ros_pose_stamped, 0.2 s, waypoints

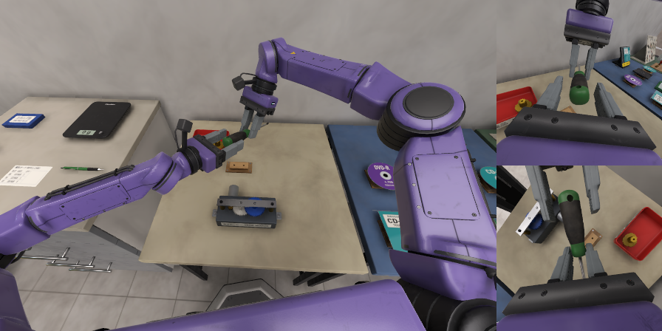R 560 -76 184, -30 35 -89, 79 62 -2, 27. L 515 -18 199, 61 -77 -20, -78 -62 2, 60. Base. Head -8 52. Camera 126 -12 575, 61 -9 -79, -15 -99 0
right_pose: {position: {x: 0.5597, y: -0.0761, z: 0.1839}, orientation: {x: -0.428, y: -0.873, z: -0.094, w: 0.216}}
right_gripper: {position: 0.0268}
left_pose: {position: {x: 0.5152, y: -0.0182, z: 0.1993}, orientation: {x: 0.702, y: -0.331, z: 0.566, w: 0.280}}
left_gripper: {position: 0.0604}
base: {forward: 0.0000, left: 0.0000, turn_left: 0.000}
head: {pan: -0.146, tilt: 0.908}

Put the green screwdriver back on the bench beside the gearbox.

right_pose: {position: {x: 0.5439, y: -0.0805, z: 0.1731}, orientation: {x: -0.472, y: -0.854, z: -0.092, w: 0.200}}
right_gripper: {position: 0.0170}
left_pose: {position: {x: 0.4872, y: 0.0318, z: 0.2108}, orientation: {x: 0.734, y: -0.322, z: 0.532, w: 0.273}}
